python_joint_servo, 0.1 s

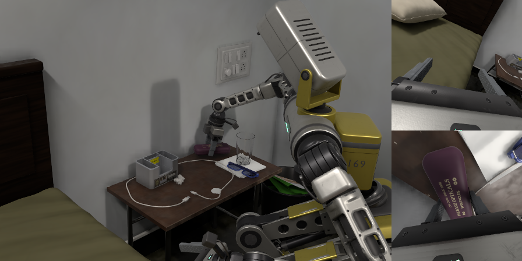R joints 22 84 -49 71 103 -53 -41, 358 -595 29, 19 7 -98, -34 94 0, 58. L joints -40 37 42 126 93 -42 143, 379 377 204, 88 -36 -32, -36 -93 6, 110. Torso joints 67. Camera 269 1211 894, 8 -92 -39, -99 -10 4
right.servo_j([0.382, 1.475, -0.861, 1.241, 1.792, -0.931, -0.714])
right.gripper.move(0.058)
left.servo_j([-0.691, 0.652, 0.739, 2.200, 1.617, -0.726, 2.492])
left.gripper.move(0.110)
torso.move(0.067)

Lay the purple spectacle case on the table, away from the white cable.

right.servo_j([0.379, 1.461, -0.862, 1.231, 1.786, -0.924, -0.716])
right.gripper.move(0.053)
